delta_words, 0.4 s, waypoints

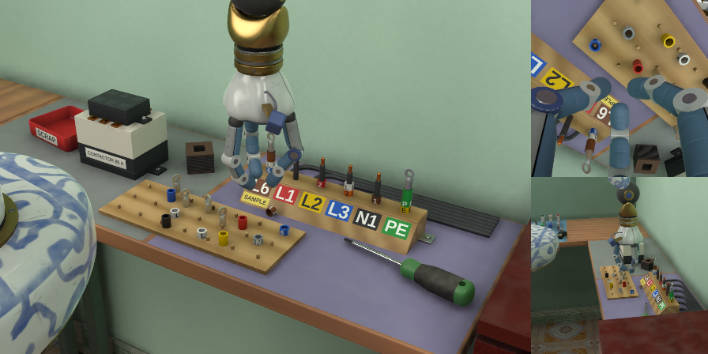R -6 441 807, 1 100 0, -96 1 29, 18, tips 0 -17 147, 14 9 146, -14 9 146. Base. Camera 1243, 0 48 88, 100 -1 0

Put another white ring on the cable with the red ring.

R left 78 down 46 near 25 ccw 19 open 1t500500500i500499500m500500500 B500500500
